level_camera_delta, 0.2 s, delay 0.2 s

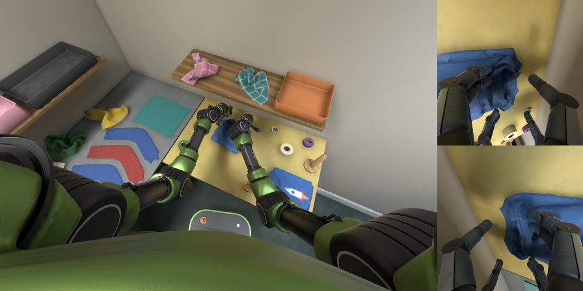R 155 805 531, 15 92 36, -47 39 -79, 62, tips 0 -40 145, 12 39 147, -12 39 147. L 47 805 591, 28 92 28, 55 -39 73, 62, tips 0 40 145, 12 -39 146, -12 -39 146. Base. Camera 876, 0 89 46, 100 0 0

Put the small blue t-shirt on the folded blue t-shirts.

R493502492495500503504t500498500i500502500m500502500 L497501493496498503504t500502500i500498500m500498500 B500500500
